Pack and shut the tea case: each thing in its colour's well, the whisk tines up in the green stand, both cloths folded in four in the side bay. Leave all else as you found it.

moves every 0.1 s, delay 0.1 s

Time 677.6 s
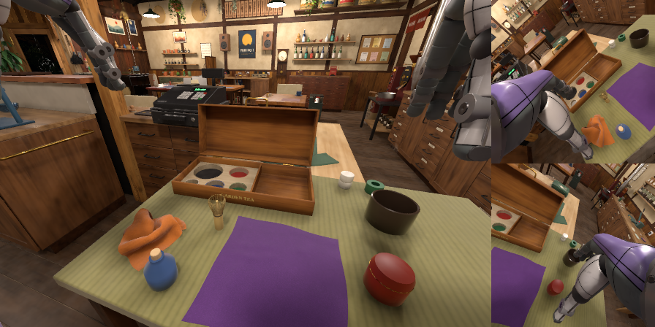C527 R538511288500600500548500587096t515488623i521606624m504606625r487607622e588492234 L445506309500600500452500412096t515512623i521394624m504394625r487393622e382505260 E529528

hold
R500497500 L500497500
R500491499e499498506 L499491499e499493502
R499483498e499493509 L499483498e498486503
R499476499e497487507 L500477499e499478501
R500473500e495484504 L500474500e501475499
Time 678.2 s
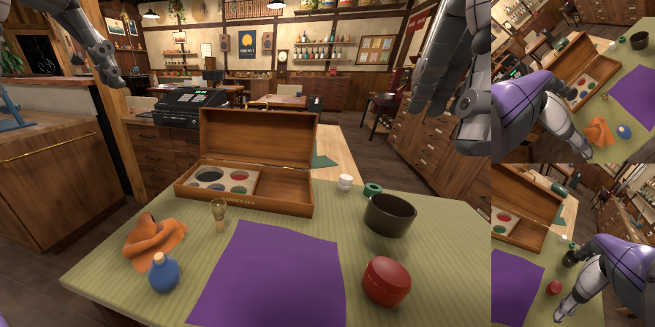C527 R539510289500600500548500588096t515488623i521606624m504606625r487607622e588495236 L446506310500600500452500412096t515512623i521394624m504394625r487393622e383506262 E529528

R500474500e496483502 L500473500e501475498
R500478500e497483501 L500477500e500478499
R500481501e498483499 L500481501e499481499
R500482501e499483499 L501482501e499482499
R500483501e500483499 L501483501e499482500
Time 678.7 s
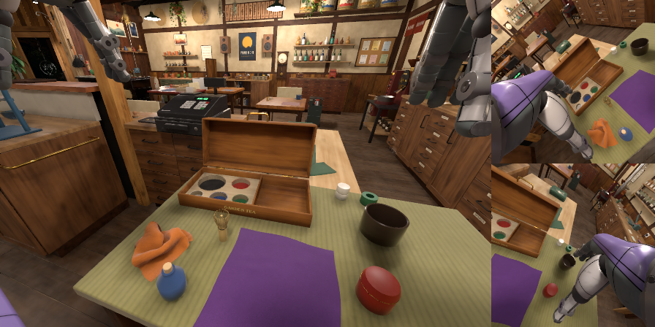C527 R540508291500600500548500588096t515488623i521606624m504606625r487607622e587496239 L447504312500600500452500412096t515512623i521394624m504394625r487393622e384503263 E529528

R501488501e501486499 L501488501e497486502
Le498494503
hold
hold
hold
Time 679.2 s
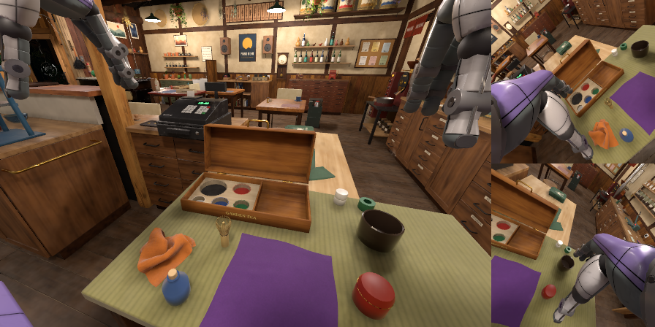C527 R541511292500600500548500587096t515488623i521606624m504606625r487607622e588498240 L448506314500600500452500413096t515512623i521394624m504394625r487393622e384505265 E529528

L500499500
hold
Lr500503501
Li501500500m501500500r500525500
Li502500500m502500500r501555484
Li502500500r502558458
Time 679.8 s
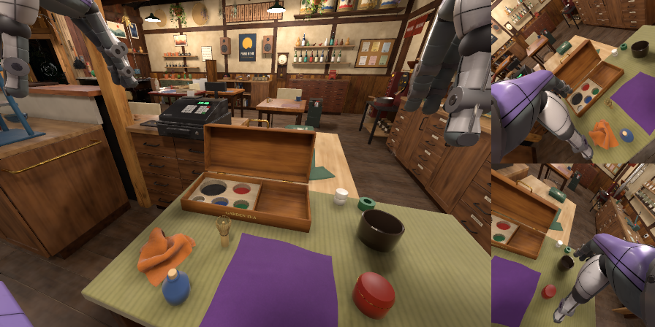C527 R541510292500600500548500587096t515488623i521606624m504606625r487607622e588497240 L448506314500600500452500412096t515512623i521394624m504394625r487401623e384505265 E529528

Lr502537446
Lr501511465
Lr501502485
Lr501500495
L500502500500501500500t500497501i500506501m500503500
